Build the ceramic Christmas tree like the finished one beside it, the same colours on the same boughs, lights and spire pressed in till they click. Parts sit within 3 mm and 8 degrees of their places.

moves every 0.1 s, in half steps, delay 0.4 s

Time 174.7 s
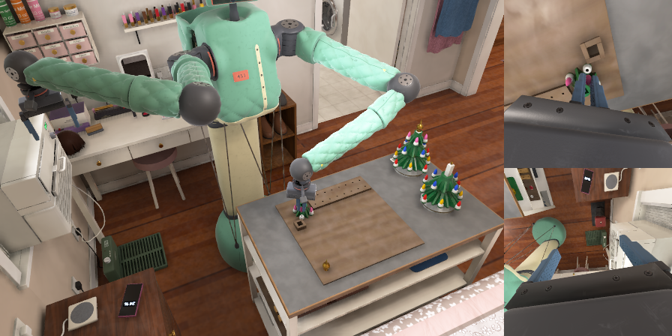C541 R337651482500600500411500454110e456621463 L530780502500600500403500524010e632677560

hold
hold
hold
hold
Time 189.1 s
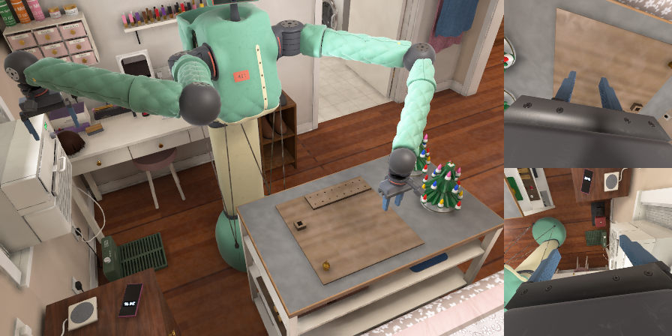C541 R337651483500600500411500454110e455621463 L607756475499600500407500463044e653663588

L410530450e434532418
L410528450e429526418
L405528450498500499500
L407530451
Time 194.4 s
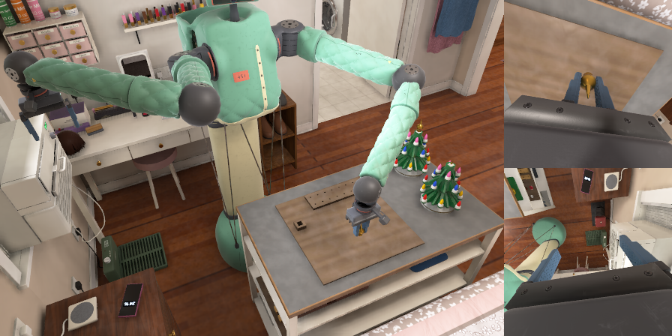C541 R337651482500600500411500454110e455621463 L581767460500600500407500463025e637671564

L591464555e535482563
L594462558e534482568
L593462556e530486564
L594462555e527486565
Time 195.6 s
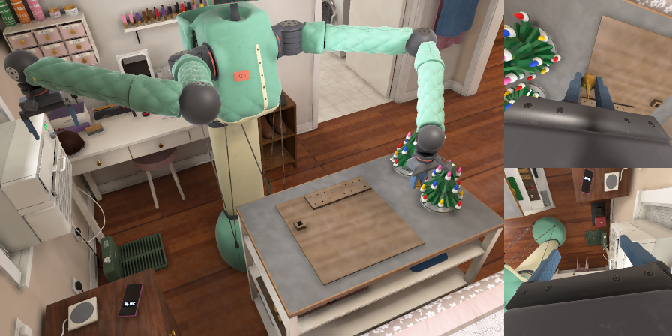C541 R337650483500600500411500454110e455621463 L636746492500600500407500463025e662657612

L590464557e505494544
L583466552e504498538
L571468542e502500524
L550474530e500498513
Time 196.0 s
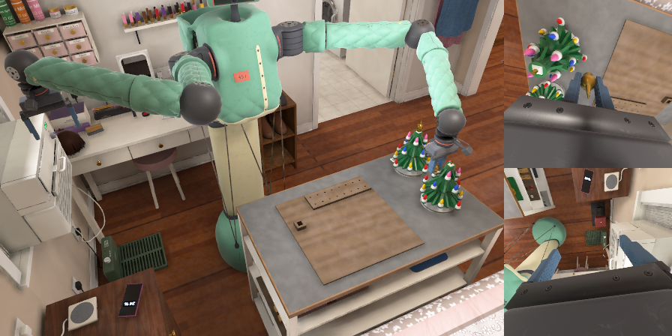C541 R337650483500600500411500454110e455621463 L658738504500600500407500463025e665654627

L530484520e500498497
L511490508
hold
hold
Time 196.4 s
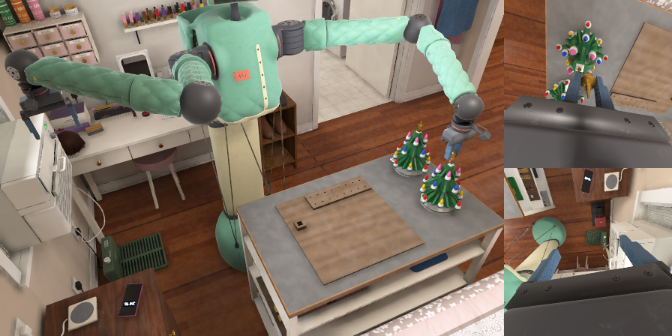C541 R337650483500600500411500454110e455621463 L674732514500600500407500463025e666653638

hold
hold
hold
hold
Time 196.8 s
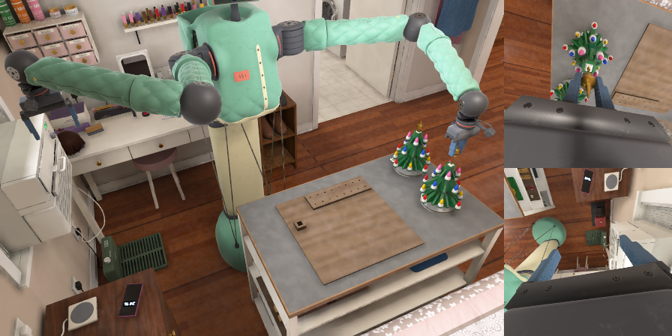C541 R337650483500600500411500454110e455621463 L677730515500600500407500463025e666652641

L494494501
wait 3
L497508500
L496520502
L496526502
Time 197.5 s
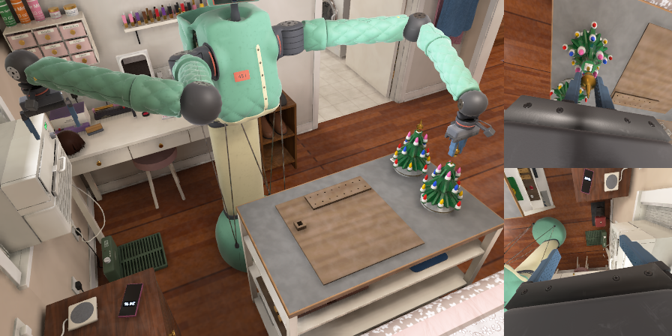C541 R337650483500600500411500454110e456621463 L677730515500600500407500463025e666652641

L497524500
L497522500
L496518502
L496514502
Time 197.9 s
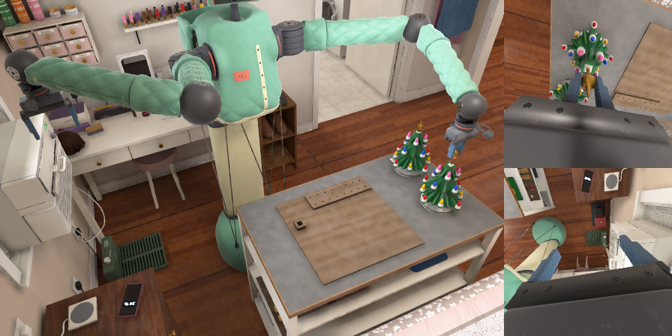C541 R337650483500600500411500454110e455621463 L677733516500600500407500463025e666653640

L497512500
L497508500
L497504500
hold
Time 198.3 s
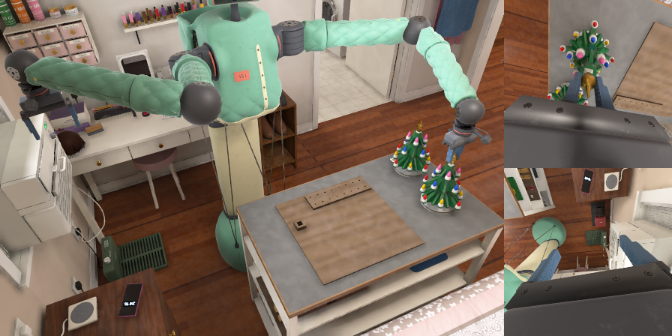C541 R337650483500600500411500454110e455621463 L677738516500600500407500463025e666655640

hold
L498508503
L498516503
L498522503
L498526503
L498528503
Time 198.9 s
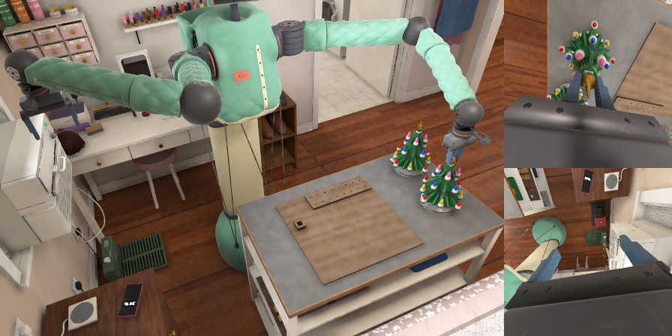C541 R337650483500600500411500454110e456621463 L677740515500600500407500463025e666656639

L499524504
L499518504
L500514507e499500484
L498512506
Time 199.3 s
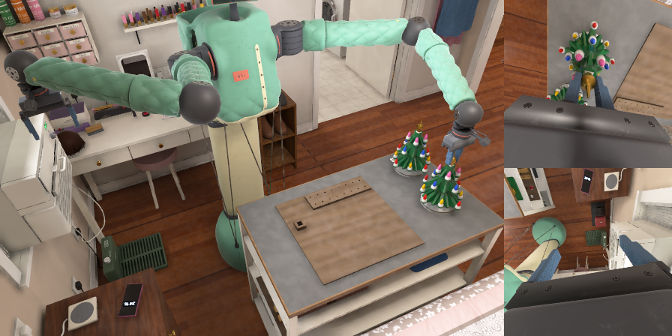C541 R337651483500600500411500454110e456621463 L677741515501600500407500463025e666656639

hold
hold
L498504506
L498500506500500500518
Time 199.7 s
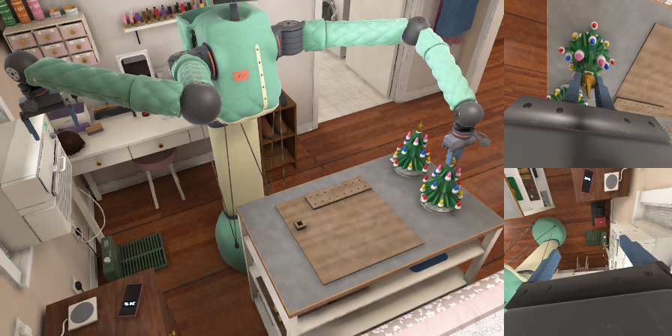C541 R337651482500600500411500454110e456622463 L677741515500600500407500463026e666656638

L498498506
hold
hold
L496490502
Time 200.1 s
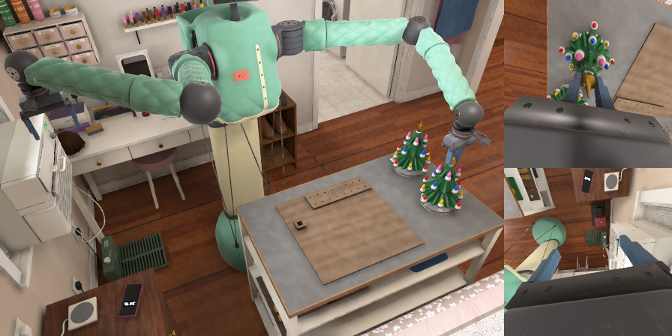C541 R337651483500600500411500454110e456621463 L677740515500600500407500463026e666655638

L496474502
L496458502
L496442502
L492436507
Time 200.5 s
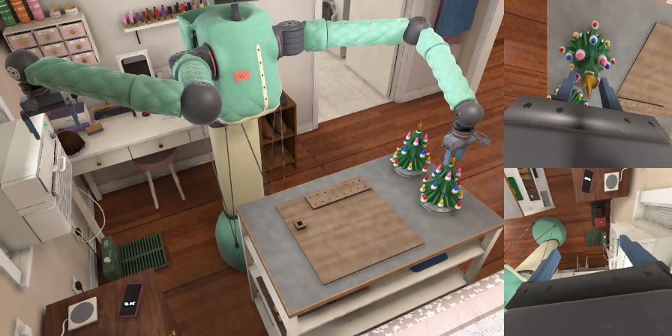C541 R337650483500600500411500454110e456621463 L677741515500600500407500463044e666655639

L474436528
L456442552500500500526e500482540
L444446568
L440450570
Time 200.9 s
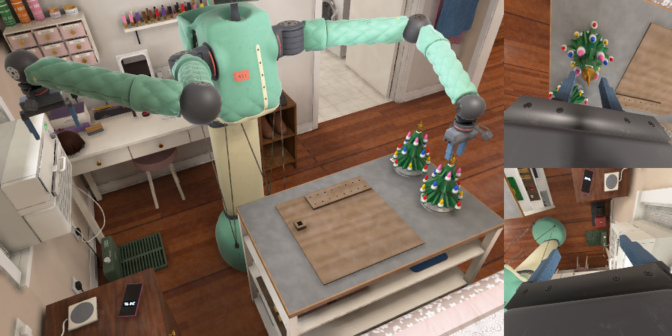C541 R337650483500600500411500454110e455621463 L677732516500600500407500463044e666653641

L445460564
L455468551
L467478538
L478486523
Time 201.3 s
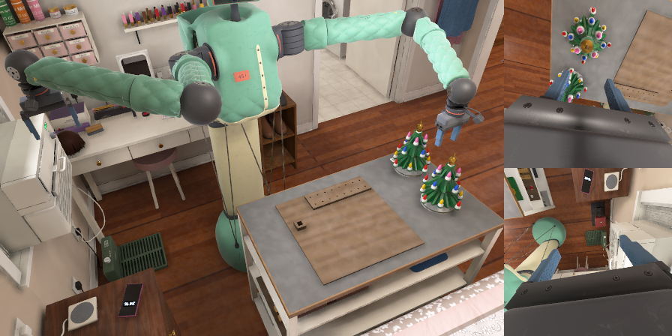C541 R337650483500600500411500454110e455621463 L668721526500600499407500463070e666650651

L487492510
hold
hold
hold
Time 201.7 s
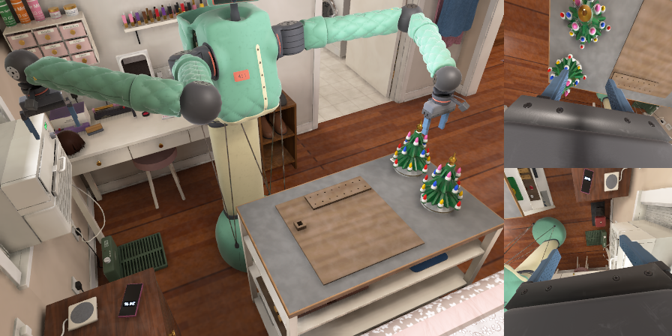C541 R337650483500600500411500454110e456621463 L660716536501600500407500463070e666650662

hold
hold
hold
hold
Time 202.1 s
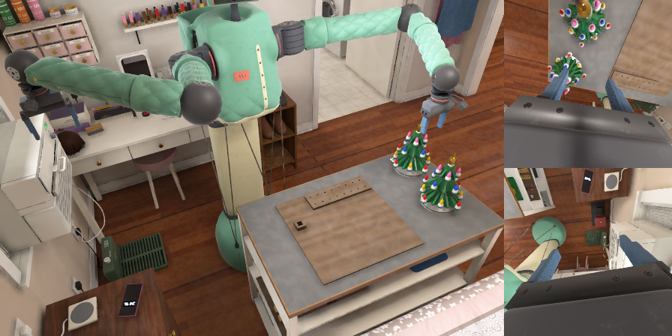C541 R337650483500600500411500454110e456621463 L660715536500600500407500463070e666650663

hold
hold
hold
hold
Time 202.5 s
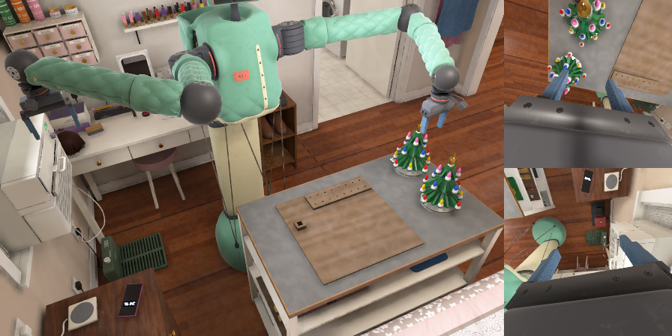C541 R337650483500600500411500454110e456621463 L660715536500600500407500463070e666650663

hold
hold
hold
hold
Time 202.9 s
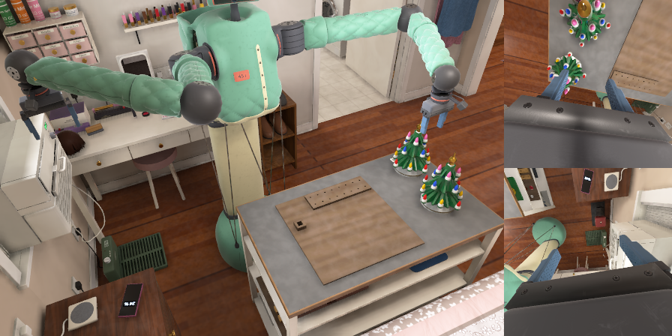C541 R337650483500600500411500454110e456621463 L660715536500600500407500463070e666650663

done
